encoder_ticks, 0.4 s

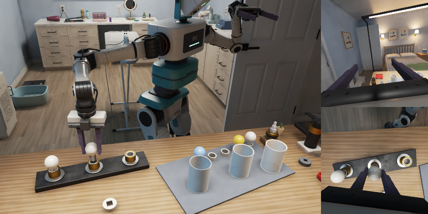R joints 101 124 -100 88 -96 89 -163, 125 -699 114, -1 0 -100, 80 60 0, 49. L joints 43 55 14 143 -104 75 30, 424 203 536, 84 -53 -7, -53 -84 3, 128. Torso joints 388. Base. Camera 800 -1173 735, -52 71 -48, 80 60 2
3196,3463,914,3049,953,3066,194,49,2541,2668,2211,3671,868,2898,2389,128,388,0,0,2048

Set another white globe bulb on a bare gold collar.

3213,3467,875,3050,942,3039,219,43,2544,2669,2210,3670,868,2898,2390,128,387,0,0,2048
